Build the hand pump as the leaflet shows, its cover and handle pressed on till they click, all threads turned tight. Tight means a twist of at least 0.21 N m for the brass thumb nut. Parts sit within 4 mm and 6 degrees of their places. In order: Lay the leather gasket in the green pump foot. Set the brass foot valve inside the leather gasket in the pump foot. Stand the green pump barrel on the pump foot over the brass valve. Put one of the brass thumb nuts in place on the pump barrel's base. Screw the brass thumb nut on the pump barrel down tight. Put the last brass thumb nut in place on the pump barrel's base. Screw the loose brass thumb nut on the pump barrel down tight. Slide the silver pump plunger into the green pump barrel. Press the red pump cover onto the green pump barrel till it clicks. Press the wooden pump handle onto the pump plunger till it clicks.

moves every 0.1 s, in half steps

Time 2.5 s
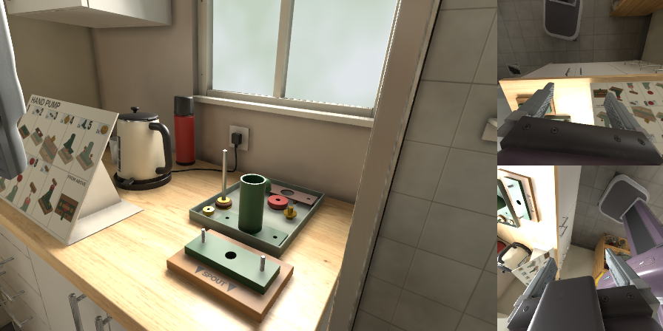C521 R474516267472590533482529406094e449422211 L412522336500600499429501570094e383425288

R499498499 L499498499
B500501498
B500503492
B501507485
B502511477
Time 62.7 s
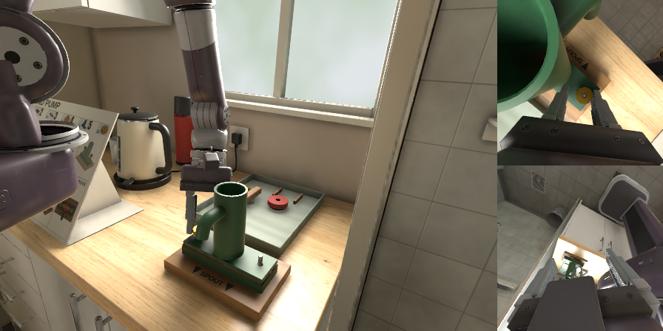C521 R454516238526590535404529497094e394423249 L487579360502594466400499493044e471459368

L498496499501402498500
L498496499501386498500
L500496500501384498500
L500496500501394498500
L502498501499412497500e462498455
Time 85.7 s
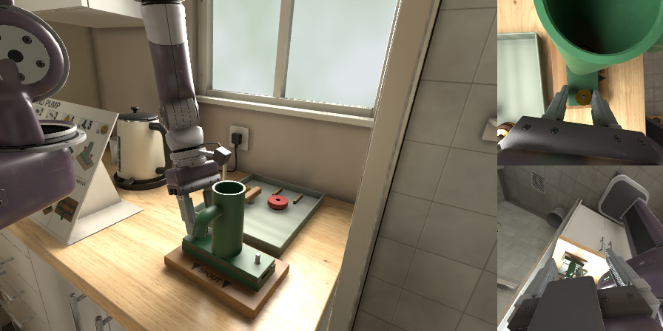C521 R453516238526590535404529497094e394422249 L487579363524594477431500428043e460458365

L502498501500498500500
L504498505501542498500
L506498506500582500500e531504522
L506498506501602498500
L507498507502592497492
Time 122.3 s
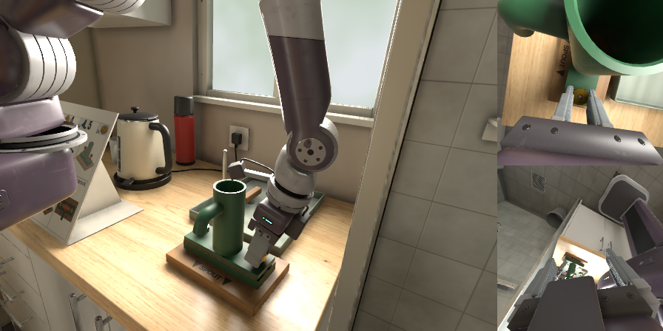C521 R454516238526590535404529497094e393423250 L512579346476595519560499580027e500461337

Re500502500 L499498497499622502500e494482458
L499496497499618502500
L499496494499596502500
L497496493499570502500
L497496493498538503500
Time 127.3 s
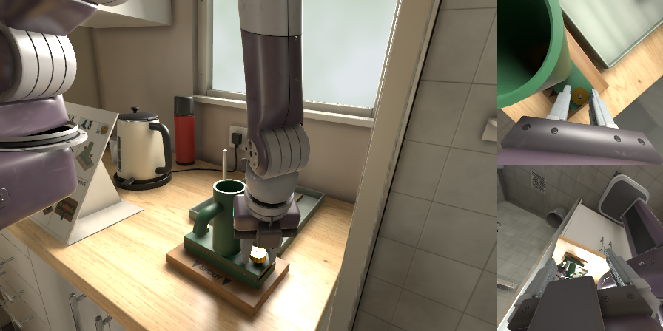C521 R454516238526590535404529496094e393423250 L513579346497595531599499512036e497458330

L496496495499464502500
L496500500500422500500
L494500501500394500500
L494500501497384501500
L494498501497382501500
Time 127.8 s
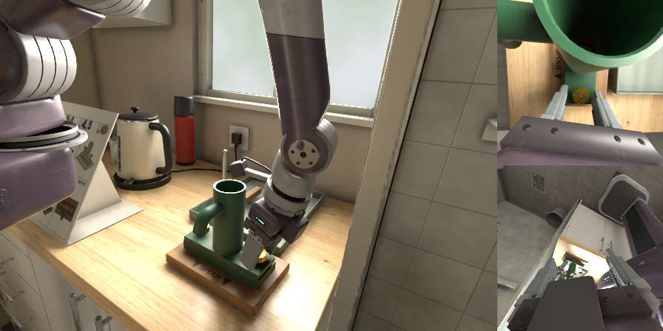C521 R454516238526590535404529497094e393423250 L512579345474595518557500582046e500460334

L496498500498382499500
L497500498498388499500
L497498498498408499500
L497498498500438500476
L498498499500490500500
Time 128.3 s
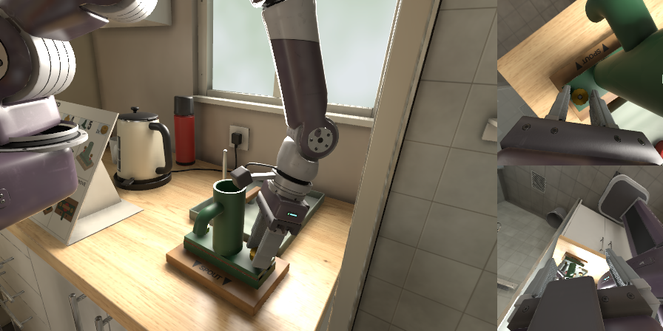C521 R454516238526590535404529497094e393423250 L512579345469595494480500598028e501462345

L498498499500540500500
L497498501500580500500
L497498501500606500500
L498498499500618500492
L498496499500620500500
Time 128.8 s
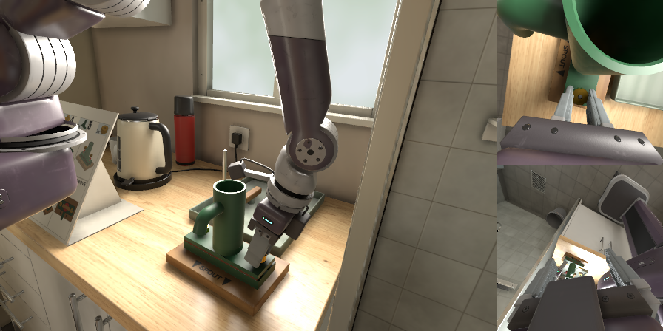C521 R454516238526590535404529497094e393423250 L512579346476595519560499580027e500461337

L499496497499620502500
L498496496501616503500
L499496494501596503500
L497496493498566503519
L497496493498514503500
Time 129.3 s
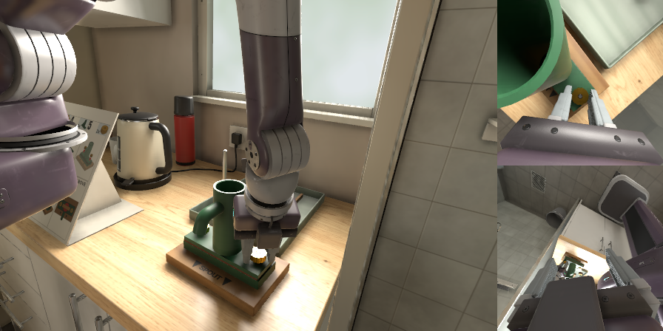C521 R454516238526590535404529496094e393423250 L513579346497595531599500511045e497458330

L496496495499464502500
L496500500500422500500
L493500503497394501500
L494498501497384501500
L496498500498382499500
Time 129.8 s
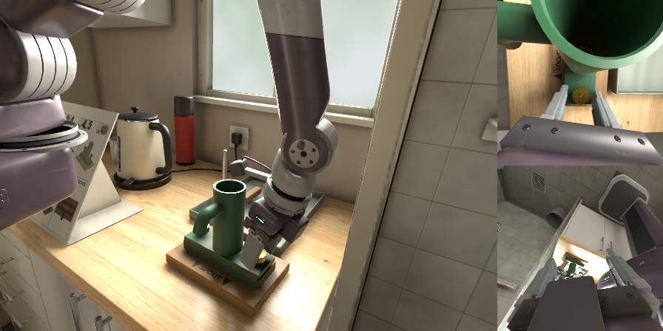C521 R454516238526590535404529497094e393423250 L512579345474595518557500582046e500460335

L496500500498382499500
L497500498498386499500
L497498498500408500500
L498498499499438502476
L498498499498490499500
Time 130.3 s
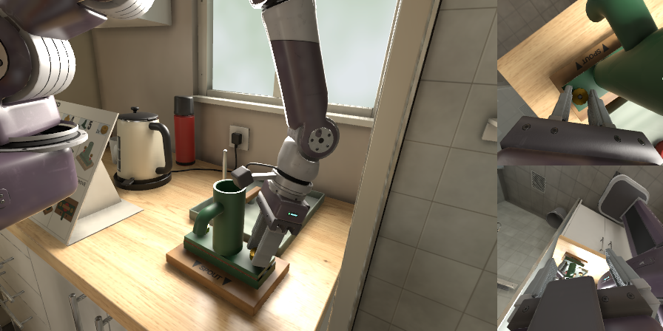C521 R454516238526590535404529497094e393423250 L512579345469595494480500598032e500462345

L498498499498540499500
L496498500500582500500
L496498500500608500500
L497498501500618500492
L498496499500620500500
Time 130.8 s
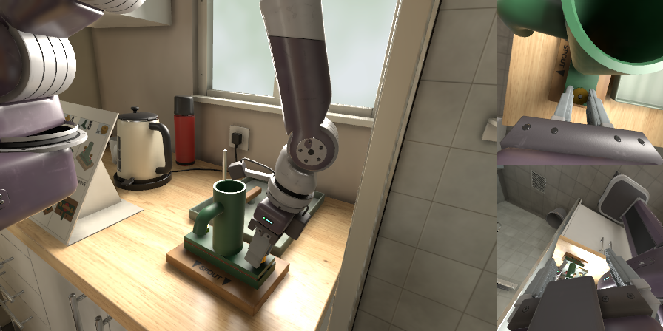C521 R454516238526590535404529497094e393423250 L512579346475595519560500580027e500461337

Re500502500 L498496499500620500500e494482458
L498496496501616503500
L498496496501596503500
L497496493499570502500
L496496495499538502500
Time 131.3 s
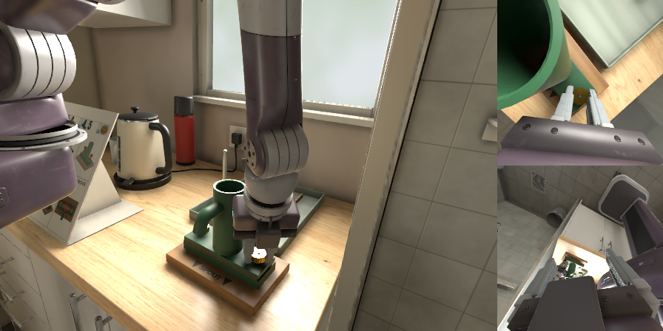C521 R454516238526590535404529496094e393423250 L513579346498595532600499508027e497458330

L496496495499514502500
hold
hold
L496496495499478502519
L496496495499448502500
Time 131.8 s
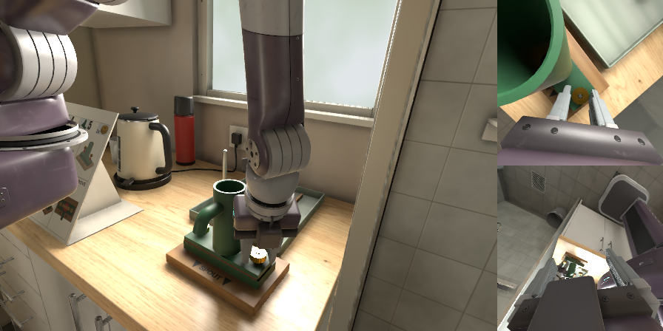C521 R454516238526590535404529497094e393423250 L513579346495595531598500518046e497457329

L495496497499418502500
L494500501498396499500
L494500501498384499500
L496500500497382501500
L497498498497384501500
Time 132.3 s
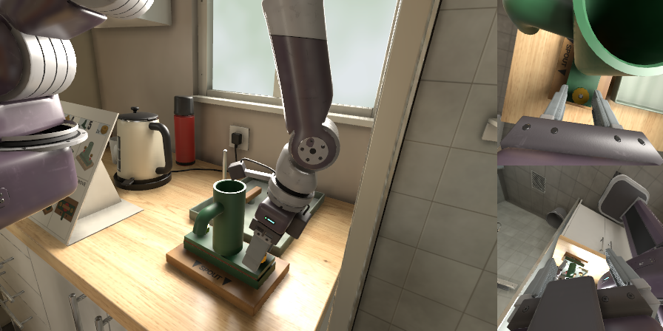C521 R454516238526590535404529497094e393423250 L512579345471595511537500593046e501461337

L497498498500388500500
L497498498500408500500
L496498500498438499476
L497498501498490499500
L498498499500540500500
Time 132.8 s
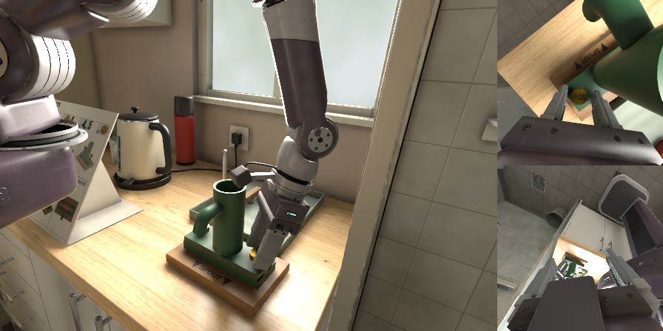C521 R454516238526590535404529497094e393423250 L512579345469595495487500599046e501462345

L498498499500582500500
L498498499500606500500
L498498499502616501500
L498498499500618500500
L499496497500620500492
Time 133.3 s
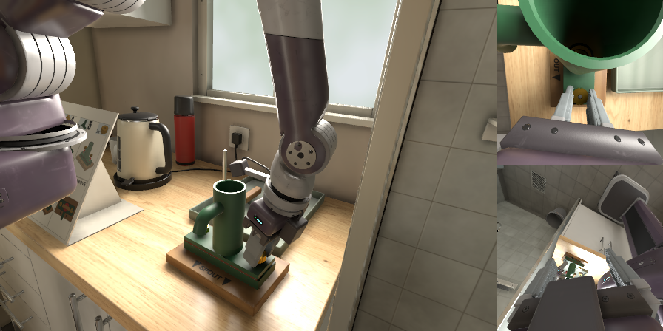C521 R454516238526590535404529497094e393423250 L512579346477595522569500573027e500460334

L499496497499616502500
L499496494499594502500
L497496493499564502519
L497496493498512503500
L496496495496462502500
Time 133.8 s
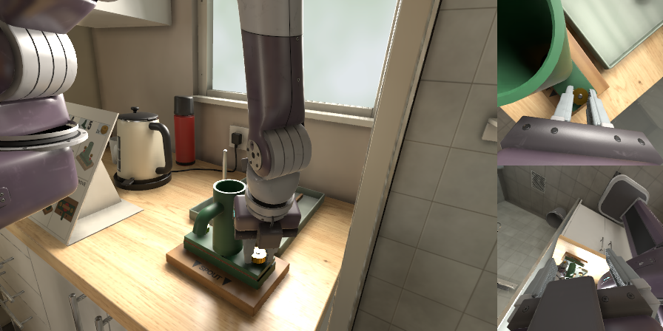C521 R454516239526590535404529496094e393423250 L513579346496595532599500514027e497458329

L495496497497420501500
L495496497498394499500
L494500498500384500500
L496500500500382500500
L497498501498382499500
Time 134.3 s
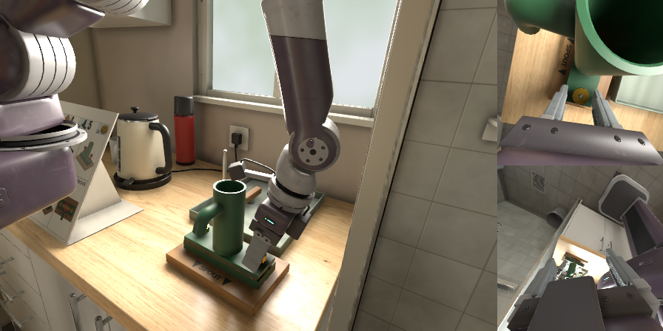C521 R454516238526590535404529497094e393423250 L512579345471595512537499593046e500461337

L497498501498388499500
L497498498498408499500
L497498498498438499476
L498498499498490499500
L498498499500540500500
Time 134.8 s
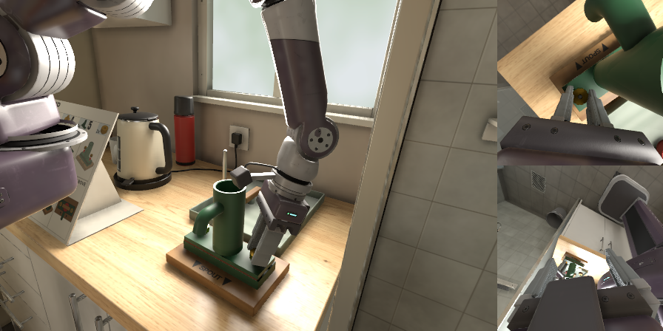C521 R454516238526590535404529497094e393423250 L512579345469595494482500598027e500462345

L497498501500582500500
L497498501500608500500
L498498499500620500492
L498498499500622500500
Re500502500 L499498497499620502500e493484460
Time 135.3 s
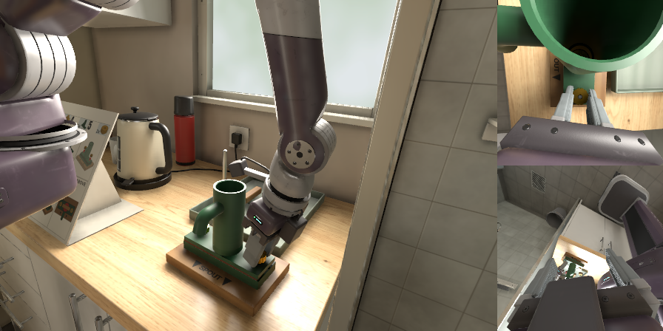C521 R454516238526590535404529497094e393423250 L512579346480595524576499565027e499460334

L499498497499618502500
L499498494499596502500
L497496493498566503519
L497496493498514503500
L496496495499464502500
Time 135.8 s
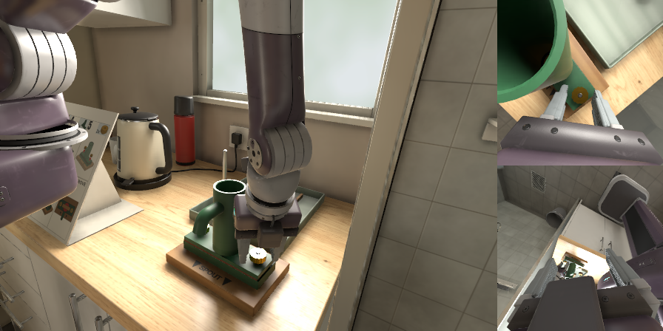C521 R454516238526590535404529497094e393424250 L513579346494595531598500519046e497457330

L494500498499422502500
L494500501499396502500
L494500501498384499500
L496498500498382499500
L496498500497382501500
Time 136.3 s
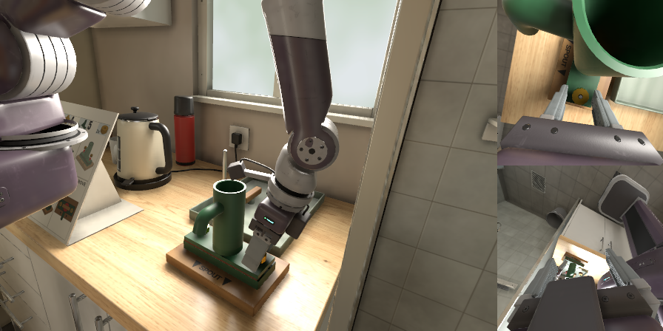C521 R454516238526590535404529497094e393423250 L512579345473595515547500588046e501461337

L497498498498386499500
L497500498500408500500
L498498499500440500476
L498498499500490500500
L498498499498540499500
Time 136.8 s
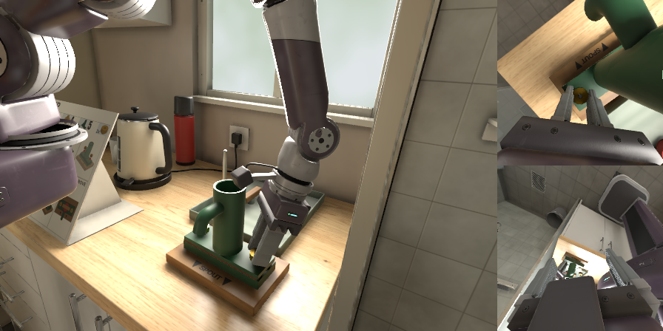C521 R454516238526590535404529497094e393424250 L512579345469595496486500599027e501462345

L496498500500582500500
L496498500500608500500
L496498500500618500492
L498498499499622502500
L498496499501622503500
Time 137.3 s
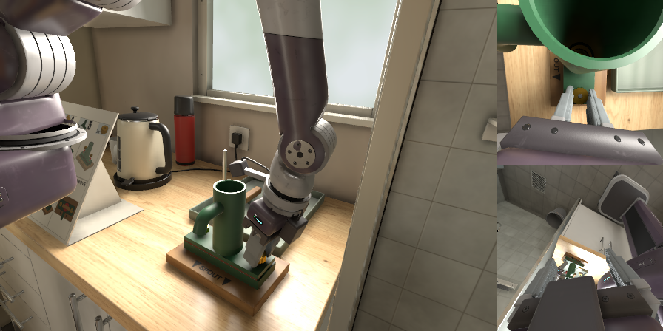C521 R454516238526590535404529497094e393423250 L512579346478595522569499573027e500460334

L498496496501616503500
L498496496499596502500
Re500502500 L496496495498566503519e496488488
L496496495498514503500
L495498497499464502500
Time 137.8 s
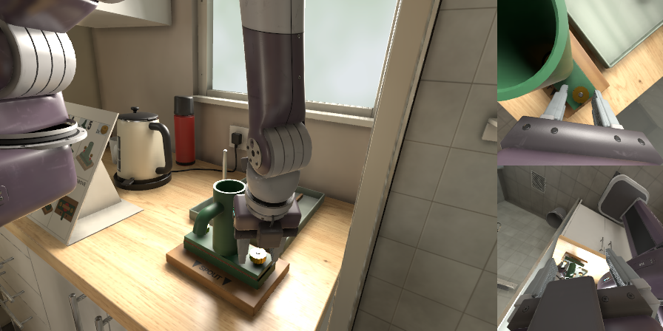C521 R454516238526590535404529497094e393424250 L512579345494595531598500518046e497457329

L496500502500422500500
L496500502500394500500
L496500500497384501500
L496498500497382501500
L496498500498382499500
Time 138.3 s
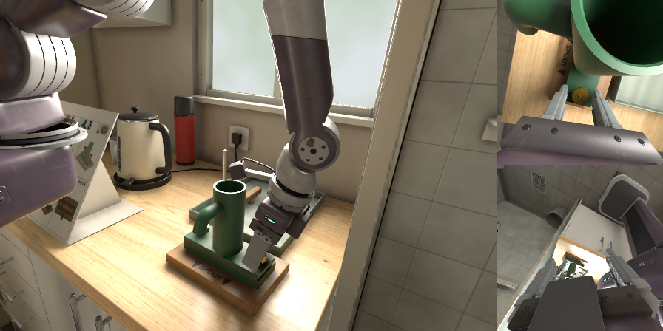C521 R454516238526590535404529497094e393424250 L512579345472595515547500588046e501461337

L497498498498388499500
L497498498500408500500
L497498498500438500476
L497498498500490500500
L498498499500540500500
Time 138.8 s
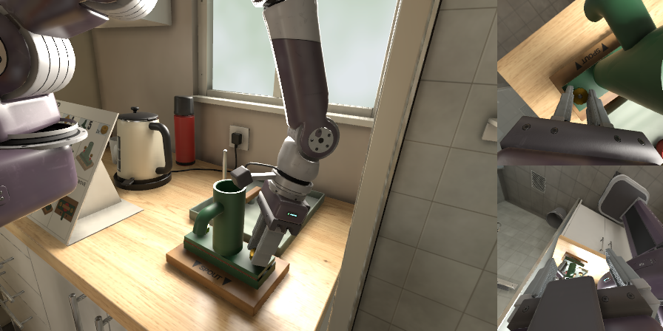C521 R454516238526590535404529497094e393424250 L512579345469595496486500599027e501462345

L497498501500582500500
L497498501500608500500
L498498499500620500492
L498498499499622502500
L499498497499620502500
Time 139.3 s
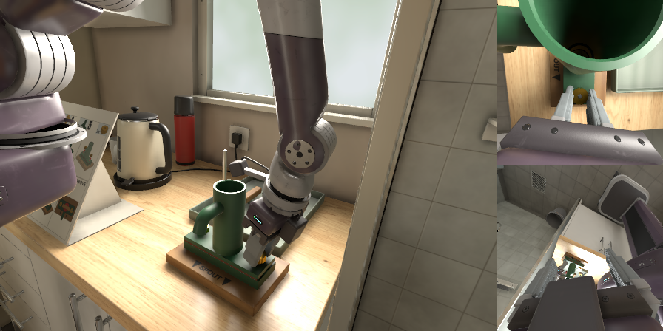C521 R454516238526590535404529497094e393424250 L512579346480595524576499564027e500460334

L499498497499616502500
L499498494499596502500
L497498493499570502500
L497496493498540503500
hold
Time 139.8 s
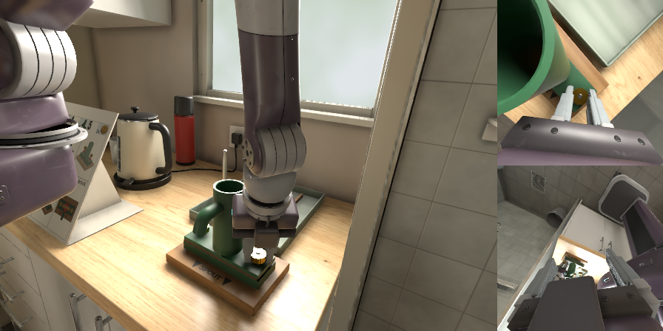C521 R454516238526590535404529496094e393424250 L513579346498595531600500506027e496457330

L495498492499504502500
hold
hold
L496498495500478500519
L496498495500448500500
L496498495500418500500
